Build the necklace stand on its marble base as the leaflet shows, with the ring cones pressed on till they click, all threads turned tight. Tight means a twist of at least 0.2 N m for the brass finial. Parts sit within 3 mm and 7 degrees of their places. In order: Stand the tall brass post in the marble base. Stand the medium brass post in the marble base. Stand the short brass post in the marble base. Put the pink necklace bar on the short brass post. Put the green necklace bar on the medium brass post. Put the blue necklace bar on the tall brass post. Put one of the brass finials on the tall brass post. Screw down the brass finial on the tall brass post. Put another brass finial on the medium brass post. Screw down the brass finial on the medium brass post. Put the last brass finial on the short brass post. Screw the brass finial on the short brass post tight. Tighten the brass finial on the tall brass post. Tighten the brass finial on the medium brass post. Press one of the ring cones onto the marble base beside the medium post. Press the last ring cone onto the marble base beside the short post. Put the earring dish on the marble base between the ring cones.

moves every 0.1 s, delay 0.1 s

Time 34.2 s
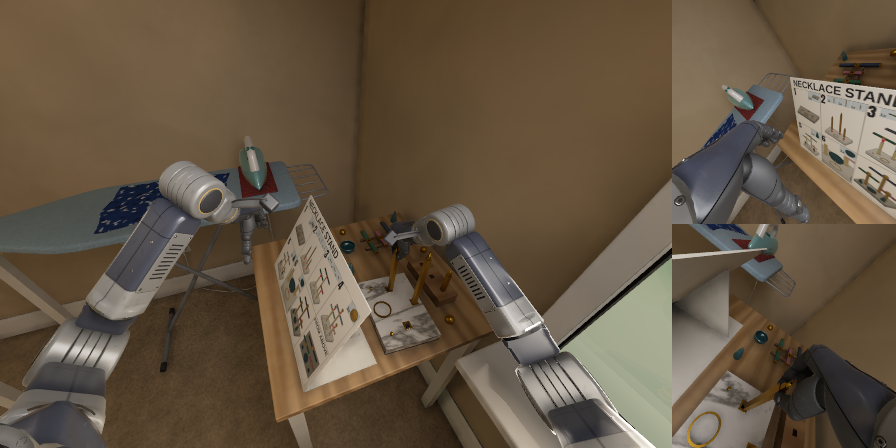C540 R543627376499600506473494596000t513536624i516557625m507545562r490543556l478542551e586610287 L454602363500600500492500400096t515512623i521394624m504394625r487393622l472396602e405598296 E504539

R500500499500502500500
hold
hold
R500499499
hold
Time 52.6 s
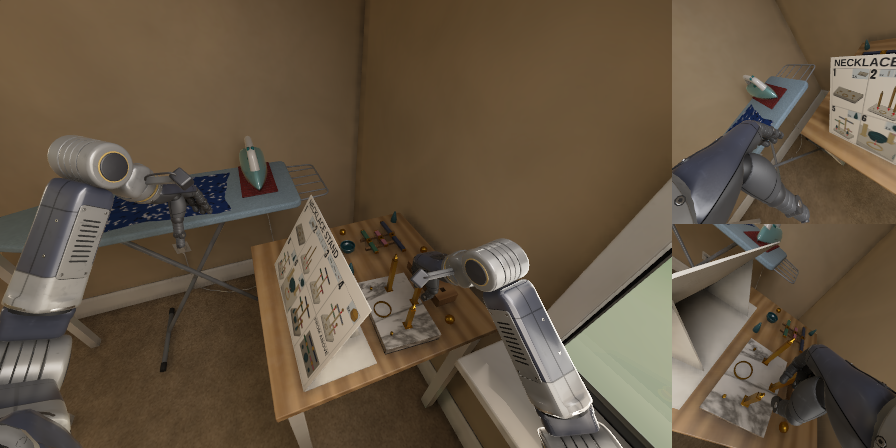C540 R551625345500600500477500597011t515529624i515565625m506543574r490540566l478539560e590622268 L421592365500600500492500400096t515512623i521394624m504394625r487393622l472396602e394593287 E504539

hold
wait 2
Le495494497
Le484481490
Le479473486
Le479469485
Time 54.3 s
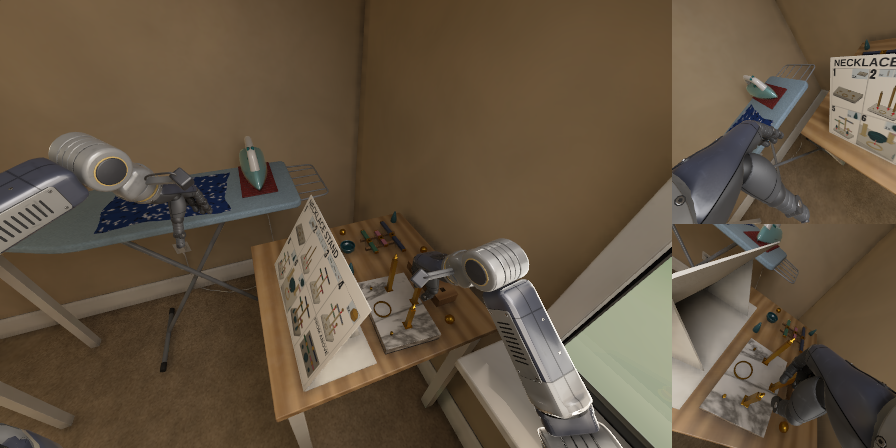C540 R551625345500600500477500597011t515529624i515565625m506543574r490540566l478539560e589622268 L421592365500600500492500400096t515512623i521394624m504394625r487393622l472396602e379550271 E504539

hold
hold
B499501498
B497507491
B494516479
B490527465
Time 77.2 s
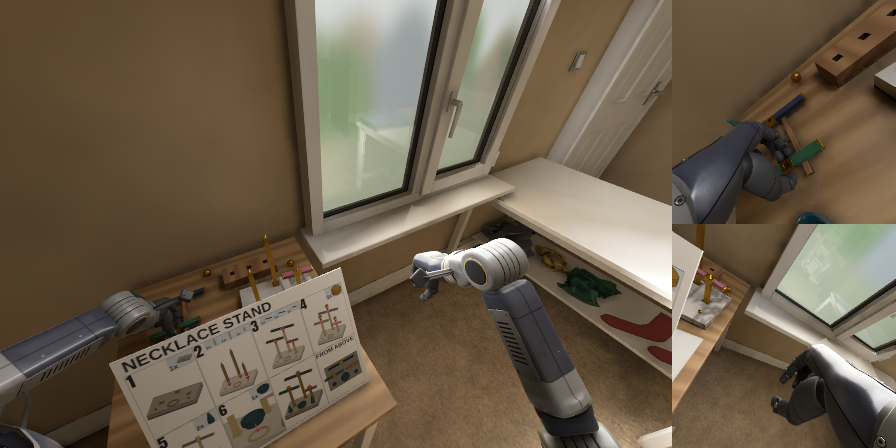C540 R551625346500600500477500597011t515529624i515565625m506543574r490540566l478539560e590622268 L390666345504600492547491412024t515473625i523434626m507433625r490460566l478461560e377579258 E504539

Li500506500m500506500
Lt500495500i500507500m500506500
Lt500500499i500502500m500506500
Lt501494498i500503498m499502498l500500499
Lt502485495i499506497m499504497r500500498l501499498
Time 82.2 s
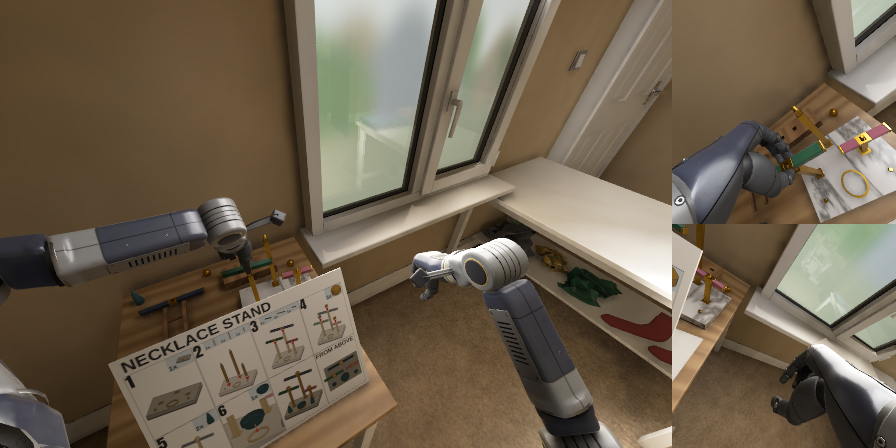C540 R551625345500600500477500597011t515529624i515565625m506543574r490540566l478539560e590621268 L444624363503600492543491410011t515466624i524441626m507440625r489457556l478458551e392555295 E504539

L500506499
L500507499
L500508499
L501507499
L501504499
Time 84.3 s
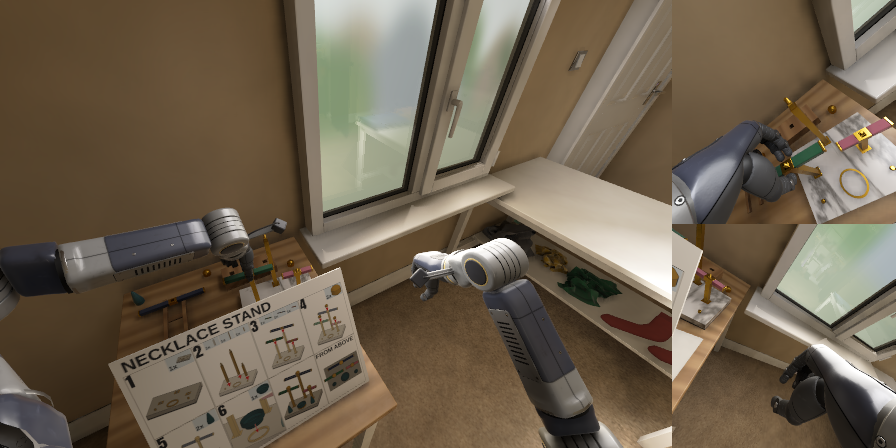C540 R551625345500600500477500597011t515529624i515565625m506543574r490540566l478539560e590621268 L444629363503600492543491410024t514473624i524434626m507434625r490459563l478460557e392558296 E504539

hold
L500497499r500501501
L500487499l501500501
L498477499e500486498
L488472499501499500500e495483491
L475475500e489487483
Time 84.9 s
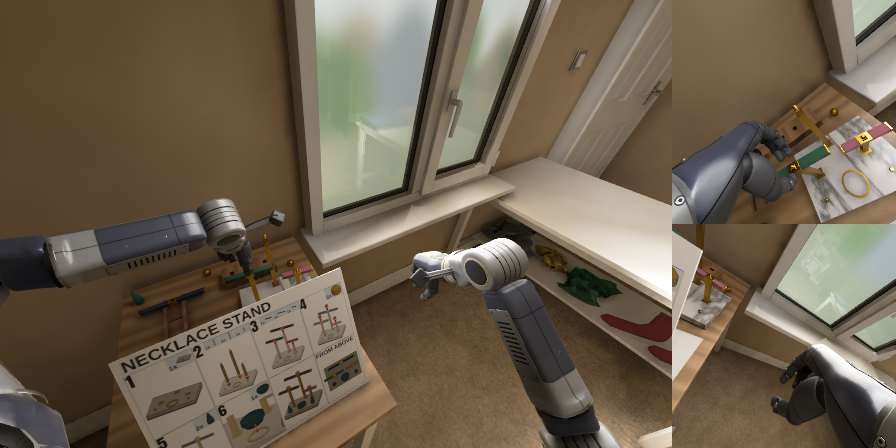C540 R551625345500600500477500597011t515529624i515565625m506543574r490540566l478539560e590621268 L443622363503600492543492410024t514473624i524434626m507434625r490460566l479461559e392555295 E504539

L462494501501499500500e484499478
L455514501502499501500e484509478
L452524501e484513476
L452525501502499501500e486515477
L452525501502499501500e489515480
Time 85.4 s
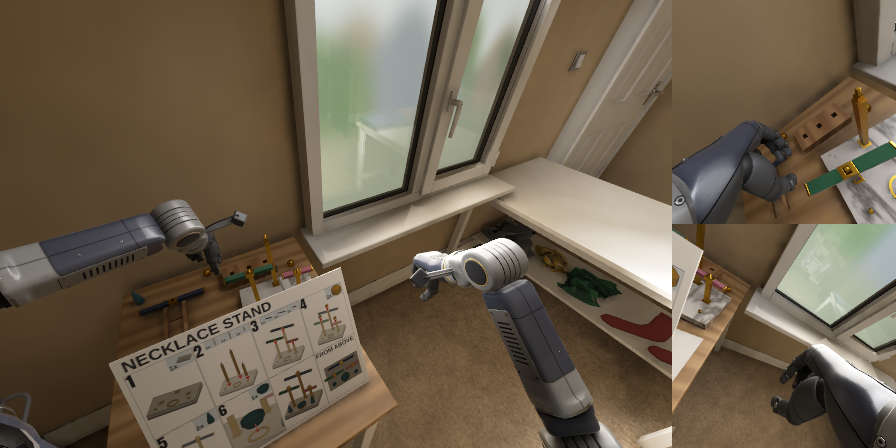C540 R551625345500600500477500597011t515529624i515565625m506543574r490540566l478539560e590621268 L424624364503600494545494411024t514473624i524434626m507434625r490460566l479460559e384555283 E504539

L453524501502499501500e491513482
L453524501502499501500e492515483
L452524501502499501500e494515485
L452524501502499501500e496517488
L454525501502499501500e498517492
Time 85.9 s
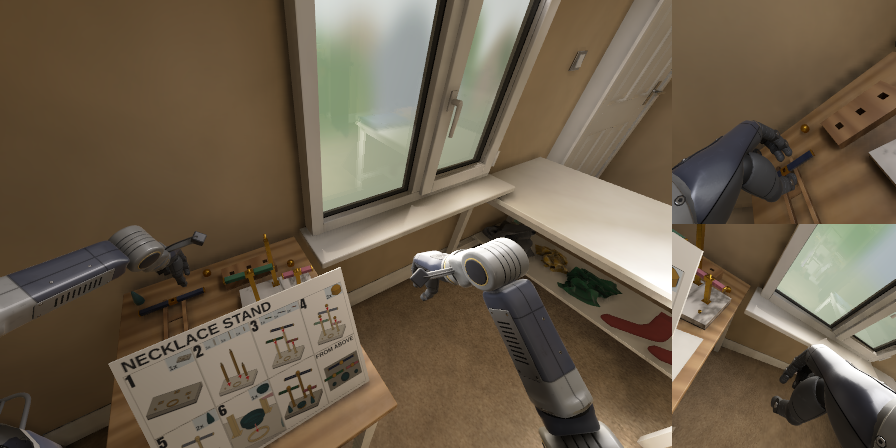C540 R551625345500600500477500597011t515529624i515565625m506543574r490540566l478539560e590621268 L395639365501600497547497412024t514473624i524433626m507434625r490460566l479460559e379562273 E504539

L460530501502499501500e500519496
L469535500e502522500
L482532500501500501500
L493524500
L499513499
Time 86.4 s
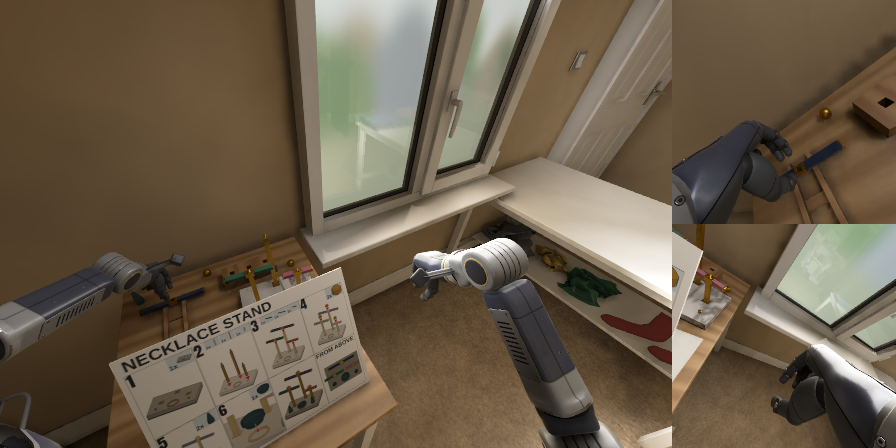C540 R551625345500600500477500597011t515529624i515565625m506543574r490540566l478539560e590621268 L378655366501600499547499412024t514473624i524433626m507433625r490460566l479460559e379573270 E504539

L501504499
hold
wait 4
L501498499
hold
hold
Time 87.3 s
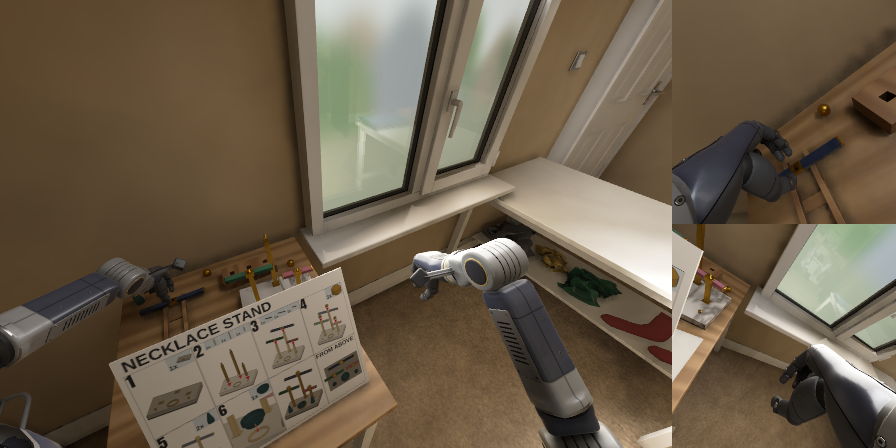C540 R551625345500600500477500597011t515529624i515565625m506543574r490540566l478539560e590621268 L378659366500600500547500412024t514473624i524433626m507433625r490460566l479460559e380576271 E504539

L501499499
hold
L501500499
L501507499
L500514500
L501517500
L500515499e504509506
L501509499e502503503
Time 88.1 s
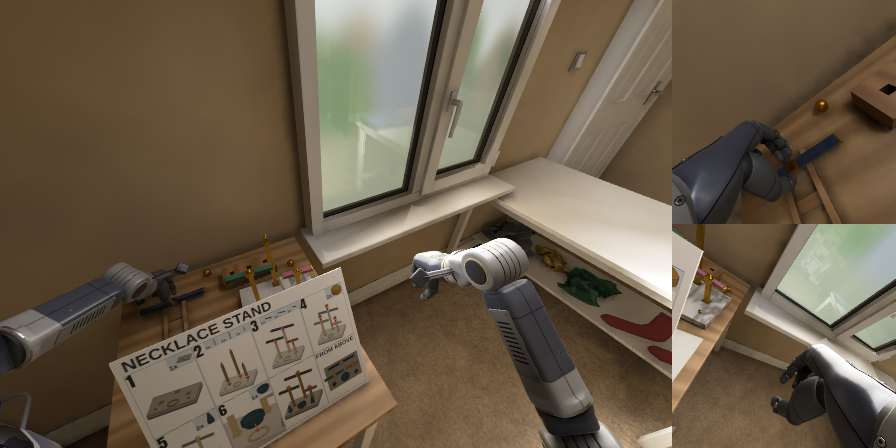C540 R551625345500600500477500597011t515529624i515565625m506543574r490540566l478539560e590621268 L378664367500600500547500412024t514473624i524433626m507433625r490460566l479460559e381579272 E504539

hold
hold
Lt501496500i500505500m500504500
Lt501495500i500506500m500505500
Lt500495500i500506500m500505500
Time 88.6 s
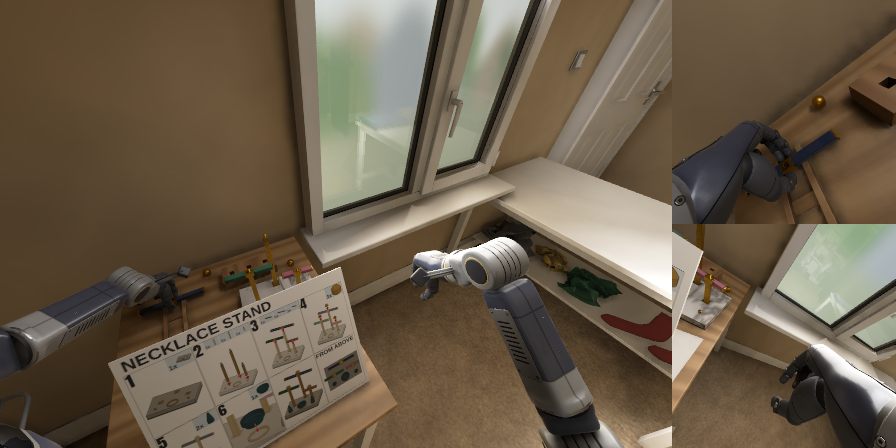C540 R551625345500600500477500597011t515529624i515565625m506543574r490540566l478539560e590621268 L378666366500600500547500412022t515472624i524435626m507434625r490460566l479460559e381580273 E504539

Lt500496500i500506500m500505500
Lt500498500m500505500
Li499502499m499501499
Lt501490497i499504498m499503498r500500499l500500499
Lt502482494i498507497m499506497r500500497l500500497
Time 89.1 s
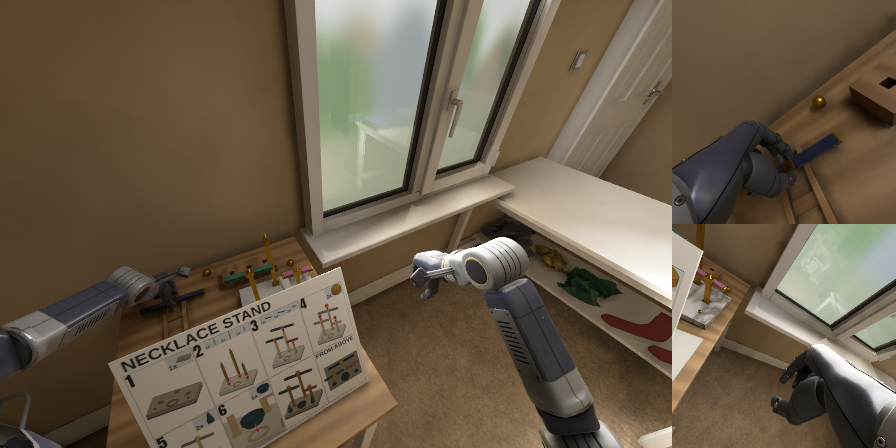C540 R551625345500600500477500597011t515529624i515565625m506543574r490540566l478539560e590621268 L378666367500600500547500412013t515469625i524441626m507440626r490460566l479460559e381580273 E504539

Lt502479492i498510496m500508496
Lt502481493r500500497l501499498
Li498511496m499509496r500500497l501499498
Ll501499498
Lr500500497l500500498
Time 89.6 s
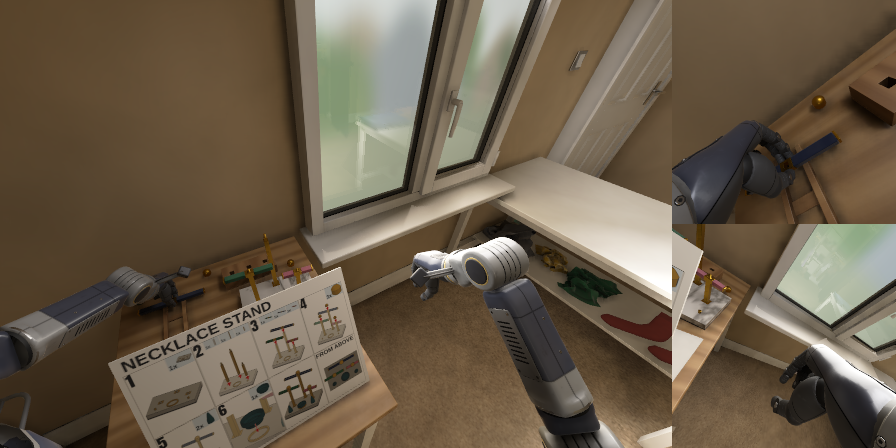C540 R551625345500600500477500597011t515529624i515565625m506543574r490540566l478539560e590621268 L378666366500600500547500412011t515466624i524441625m506440625r490460562l479460555e381580273 E504539

L501497499
L501486499r500499497l500500498
L503473500
L511462501e495477497
L521455503500501500500r500499498l500499499e496473500
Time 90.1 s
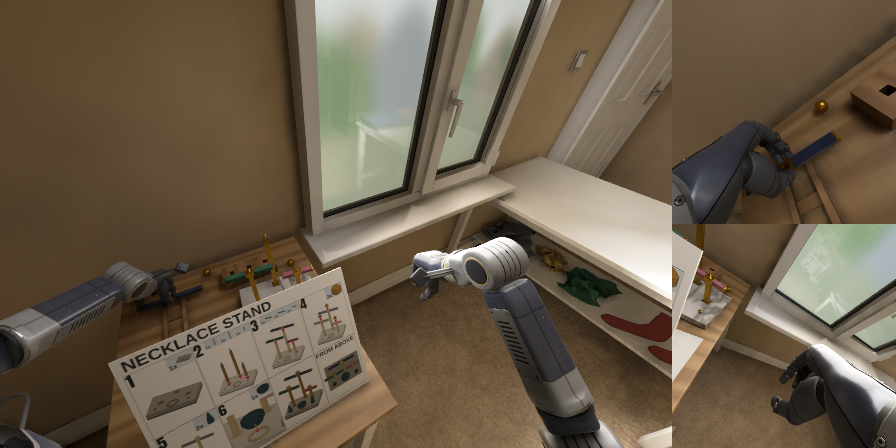C540 R551625345500600500477500597011t515529624i515565625m506543574r490540566l478539560e590621268 L378660367500600500547500412011t515466624i523441625m505440625r490459558l478459552e380577271 E504539

L530454505e499475506
L537458506500501500500e502479511
L540460506500501500500r500498499l500500499e503478512
L540460506500502500500e506478516
L540460507e507479516
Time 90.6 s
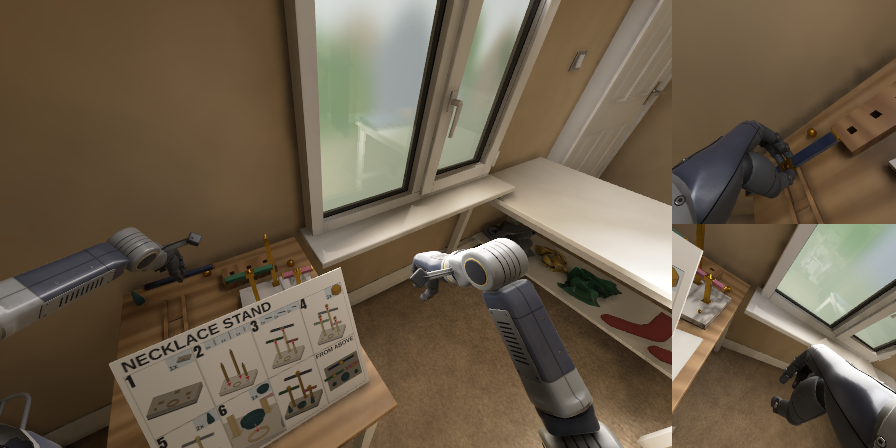C540 R551625345500600500477500597011t515529624i515565625m506543574r490540566l478539560e590621268 L394638370500600500546500411011t515466624i523441625m505440625r490458556l478458551e380564274 E504539

L540460507e509480518
L540461506500501500500e511479519
L540461506500502500500e513479520
L541462507e515480521
L543465508500502500500e517493525
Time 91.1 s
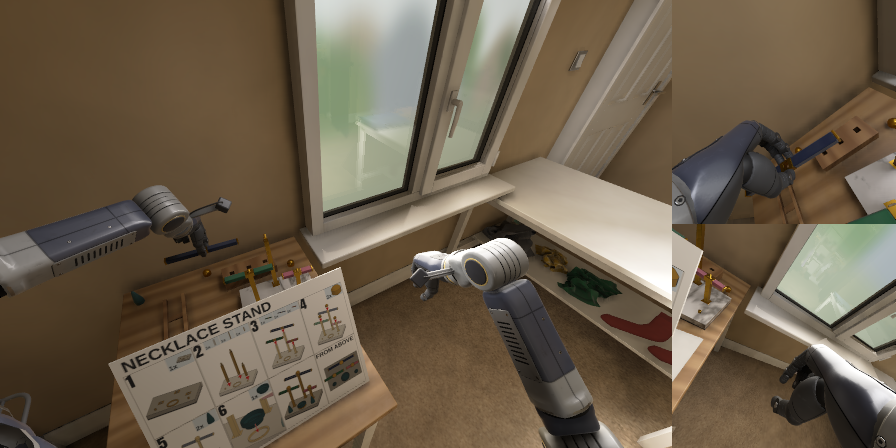C540 R551625345500600500477500597011t515529624i515565625m506543574r490540566l478539560e590621268 L416617373499600500544501410011t515466624i523441625m505440625r490457555l478459551e384552283 E504539

L547472508t501481493e519502528
L550481508499501499500e524499531
L552490509e528497532
L550498509500501500500e530500531
L537506506e522505522
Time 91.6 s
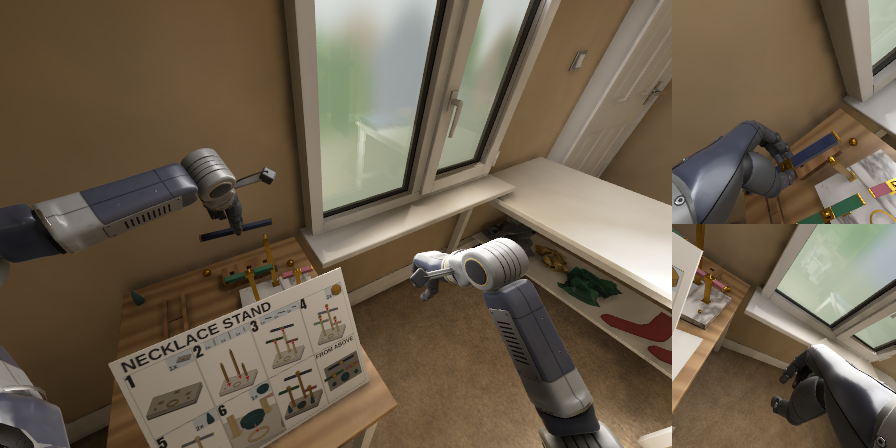C540 R551625345500600500477500597011t515529624i515565625m506543574r490540566l478539560e590621268 L442604378500600500542500409011t514466624i523441625m505440625r490457555l478459551e396549298 E504539

L521510503501501500500e513507513
L508508500e506504506
L502503499
L501500499
hold
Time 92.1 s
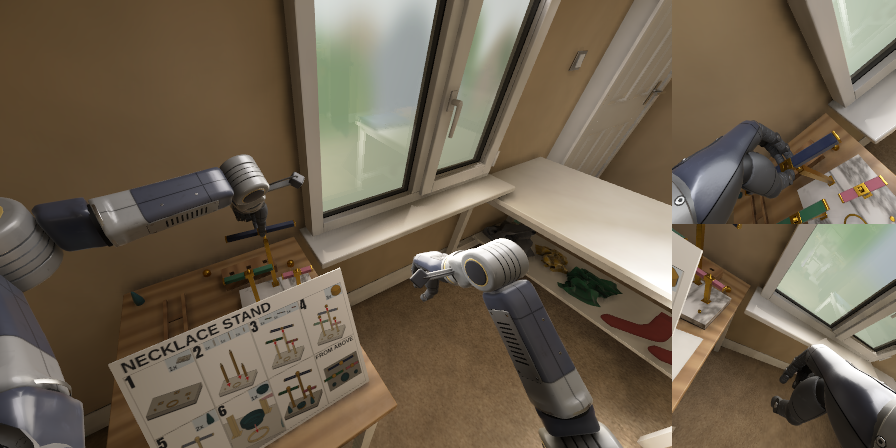C540 R551625345500600500477500597011t515529624i515565625m506543574r490540566l478539560e590621267 L453608380500600500540500409011t514466624i523441625m505440625r490457555l478459551e403551305 E504539

hold
hold
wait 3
L499500498
hold
hold
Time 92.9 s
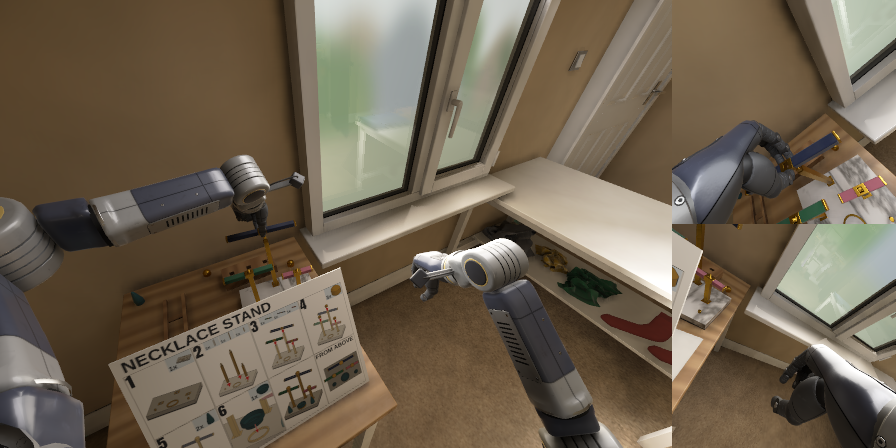C540 R551625345500600500477500597011t515529624i515565625m506543574r490540566l478539560e590621268 L453608380500600500540500409011t514466624i523441625m505440625r490457555l478459551e402551305 E504539

hold
L502501500500499500500
L503502501500498500500
L503504501
L501505500
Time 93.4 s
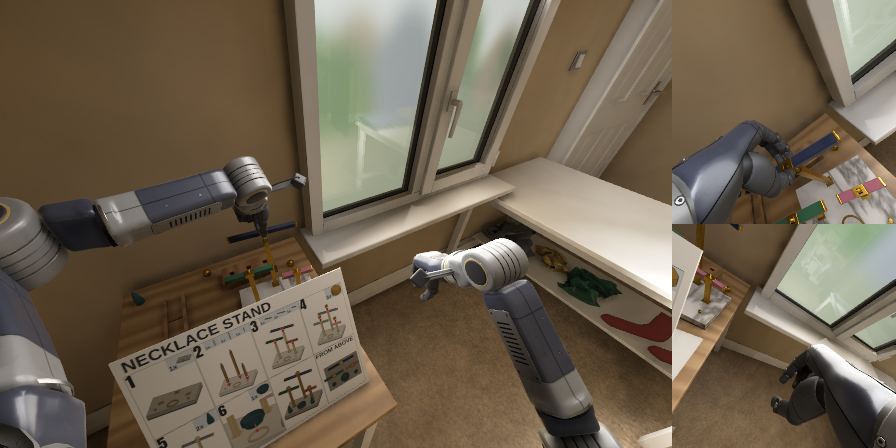C540 R551625345500600500477500597011t515529624i515565625m506543574r490540566l478539560e590621268 L453609381500600500542500409011t514466624i523441625m505440625r490457555l478459551e403551305 E504539

L500505499
L500506498
L500507498
L500507499
L500507499
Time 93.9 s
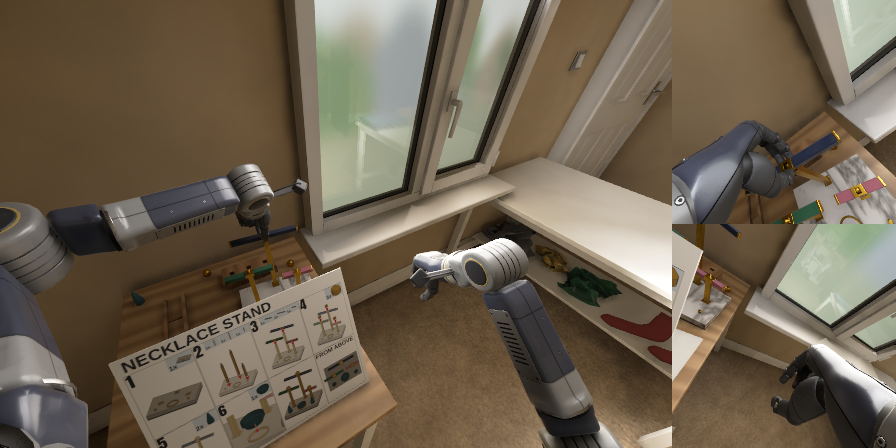C540 R551625345500600500477500597011t515529624i515565625m506543574r490540566l478539560e590621268 L454613381500600500542500409011t514466624i523441625m505440625r490457555l478459551e403553306 E504539

L500507499
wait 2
L500499499
hold
Lt501486495i499508497m500507497
Lt500495499i500503499m500502499
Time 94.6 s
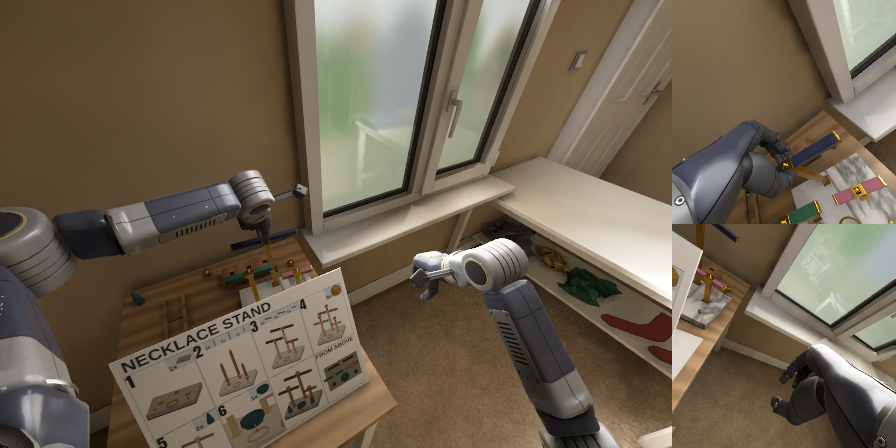C540 R551625345500600500477500597011t515529624i515565625m506543574r490540566l478539560e590621268 L453615381500600500542500409011t514466624i523441625m505440625r490457555l478459551e403555306 E504539

Lt500501500i500499500m500499500
Lt500502500i500497500m500498500
Lt500503500i500496500m500497500
Lt500503500i500496500m500496500
Li500496500r500501502l500501501
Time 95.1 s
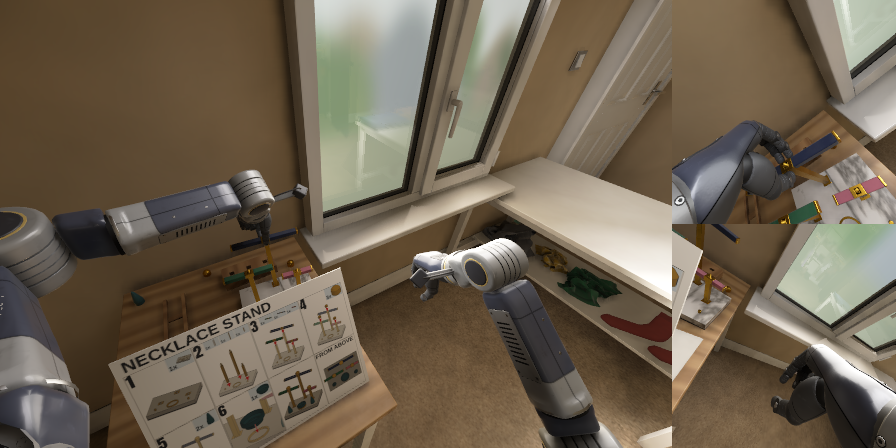C540 R551625345500600500477500597011t515529624i515565625m506543574r490540566l478539560e590621268 L453615381500600500542500409018t513470624i524437625m506437625r490457555l478459551e403555306 E504539

Lt501502500r500502504l500501503
Lr500504505l501502506
Lt501501500i500499500m501499500r500502506
Lr500500504l501500502
Lr500499503l500500502
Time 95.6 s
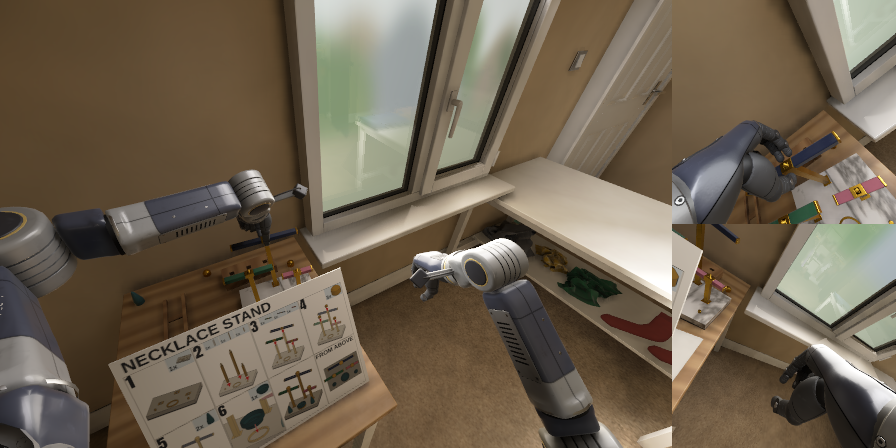C540 R551625345500600500477500597011t515529624i515565625m506543574r490540566l478539560e590621268 L453615381500600500542500409023t514472624i524434625m506434625r490460561l478461556e403555306 E504539

Lr500500502l500500502
L500498498r500500502
L500488498r500500502l501500502
L499476498e501488499
L494466494e497481494
L487462488t500505500i500496500m500495500e490479487
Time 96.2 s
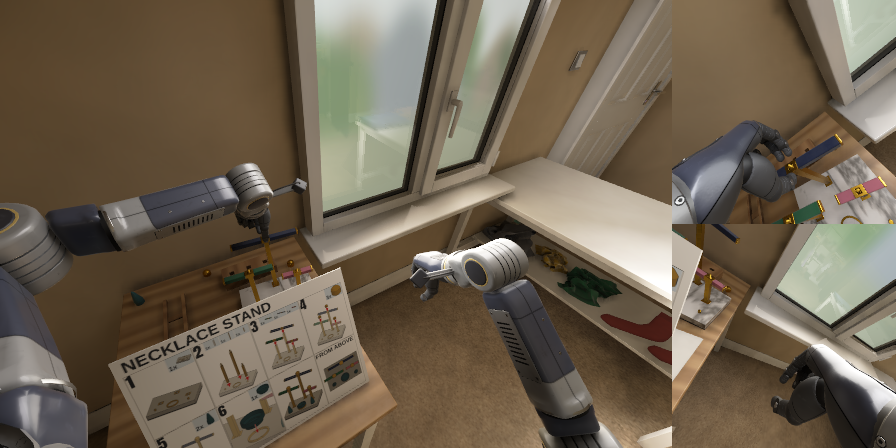C540 R551625345500600500477500597011t515529624i515565625m506543574r490540566l478539560e590621267 L453610381500600500542500409024t515472624i524434625m507434625r490460566l479461559e403553305 E504539

L475471478t500508500i500492500m500492500e478492478
L465484469499501500500e469506470
L460496466e466512464
L460503466500502500500e468509459
L463511467e472507457
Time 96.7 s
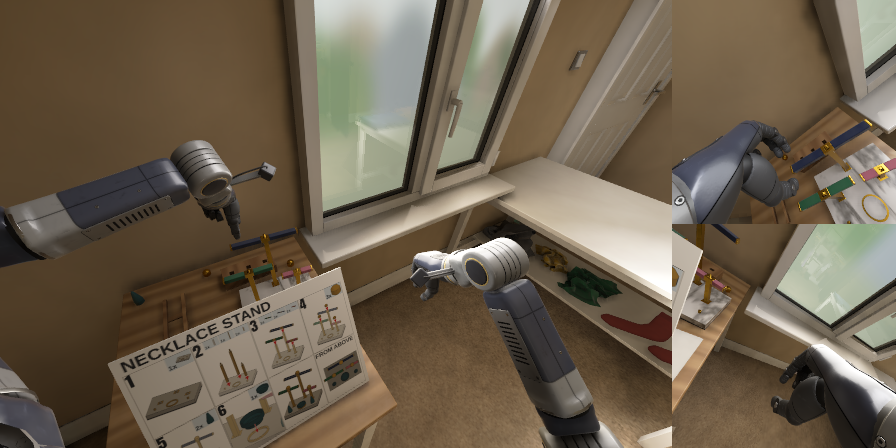C540 R551625345500600500477500597011t515529624i515565625m506543574r490540566l478539560e590621268 L439598369500600500541500409039t514480624i524426625m507426625r490460566l479461560e390550292 E504539

L465517467500501500500
L467524470499501500500
L468529472
L469532473500502500500e487520458
L470533474e490518458
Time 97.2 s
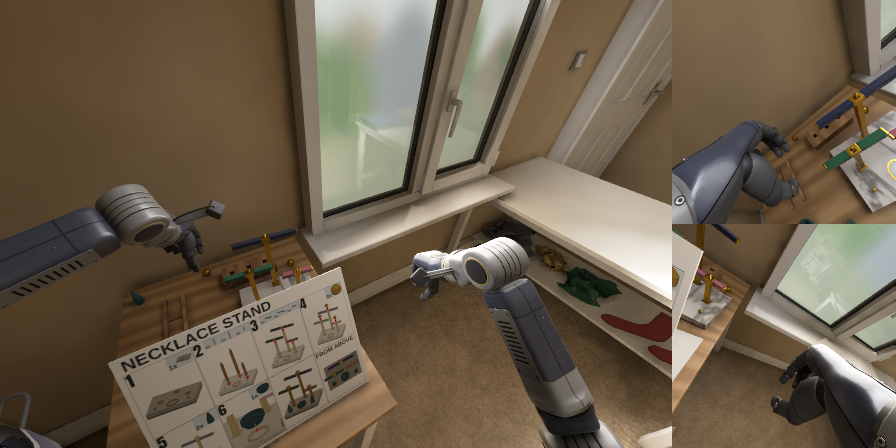C540 R551625345500600500477500597011t515529624i515565625m506543574r490540566l478539560e590621268 L419609352500600500539500408039t514480624i524426625m507426625r490460566l479461560e377557268 E504539

L471533473500501500500e495517460
L472533473500501500500e497510460
L471533474500501500500e499508460
L471533474500501500500e502512462
L470533474500501500500e504511464
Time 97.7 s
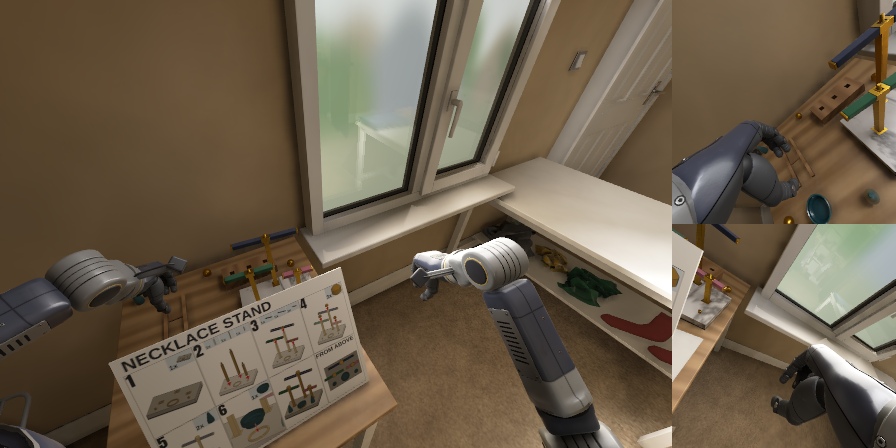C540 R551625346500600500477500597011t515529624i515565625m506543574r490540566l478539560e590621268 L403627339500600500536500407039t514480624i524426625m507426625r490460566l479461560e374564245 E504539

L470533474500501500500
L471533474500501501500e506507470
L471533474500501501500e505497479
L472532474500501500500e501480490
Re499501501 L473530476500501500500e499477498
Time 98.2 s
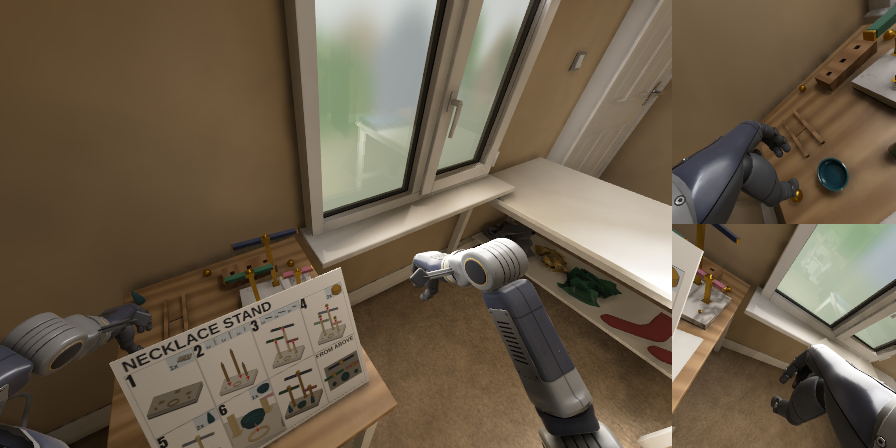C540 R551625346500600500477500597011t515529624i515565625m506543574r490540566l478539560e590621268 L387646325500600500534500406039t514480624i524426625m507426625r490460566l479461560e377569228 E504539

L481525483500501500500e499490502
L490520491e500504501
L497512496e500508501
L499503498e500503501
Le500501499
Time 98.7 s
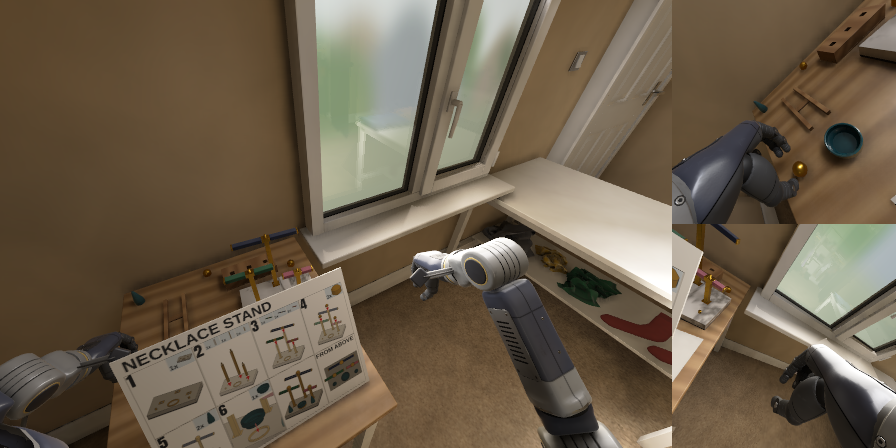C540 R551625346500600500477500597011t515529624i515565625m506543574r490540566l478539560e590621268 L378659317500600500533500406039t514480624i524426625m507426625r490460566l479461560e377564227 E504539

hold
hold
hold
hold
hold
